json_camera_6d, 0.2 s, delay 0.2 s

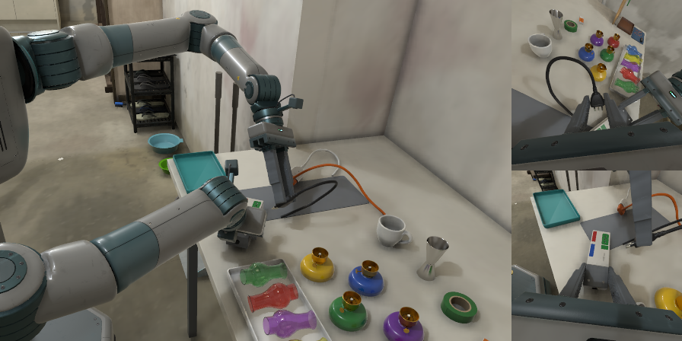R -32 134 976, 10 31 94, 97 18 -16, 50. L 66 61 981, 19 97 -17, -56 -4 -83, 34. Camera 648, 8 -85 -52
{"right": {"position": [-0.032, 0.134, 0.976], "rotation": [0.223, -0.932, 0.286, 0.970, 0.182, -0.163], "gripper": 0.050}, "left": {"position": [0.066, 0.061, 0.981], "rotation": [0.809, -0.257, -0.529, -0.556, -0.039, -0.830], "gripper": 0.034}}

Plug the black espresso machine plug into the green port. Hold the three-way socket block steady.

{"right": {"position": [-0.020, 0.134, 0.976], "rotation": [0.459, -0.866, 0.198, 0.831, 0.340, -0.439], "gripper": 0.040}, "left": {"position": [0.069, 0.057, 0.977], "rotation": [0.592, -0.498, -0.633, -0.754, -0.067, -0.653], "gripper": 0.000}}
